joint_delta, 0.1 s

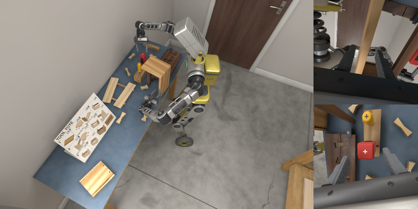R joints 81 50 -61 87 -79 104 -42, 470 -237 262, -8 31 -95, 99 -12 -12, 70. L joints 69 43 -114 84 0 77 50, 316 81 112, -50 -86 4, 86 -50 -1, 42. Torso joints 445. Base. Camera 306 1043 1473, 1 -52 -85, -100 -6 3

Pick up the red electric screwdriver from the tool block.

R549487426563438503629500 L498499500497500500499500 T502 B500500500
